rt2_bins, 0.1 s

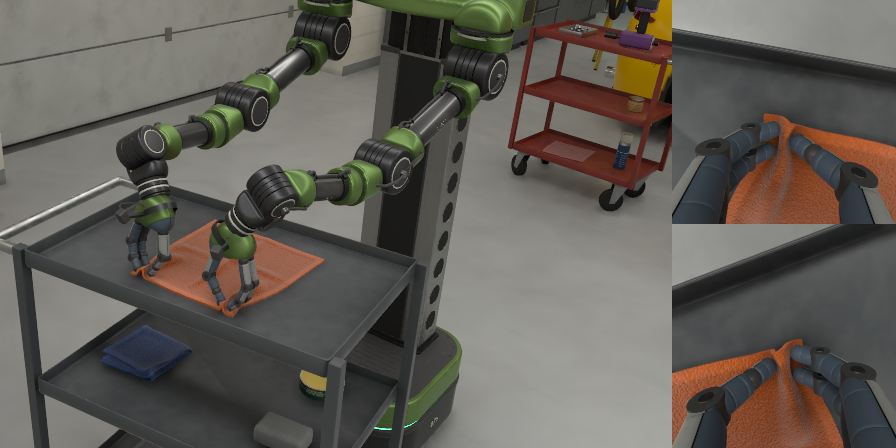R 833 -94 852, 18 -6 -98, -12 -99 3, 14, tips 0 -16 146, 12 15 147, -12 16 146. L 820 109 852, 16 7 -98, 22 -97 -4, 10, tips 0 14 146, 12 -12 147, -12 -15 146. Camera 1776 926 1637, -76 -47 -44, -56 82 8

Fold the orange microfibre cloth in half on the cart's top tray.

0 128 129 128 128 128 128 242 128 130 128 128 127 128 128 127 128 128 127 128 128 128 128 254 128 127 128 128 129 128 128 130 128
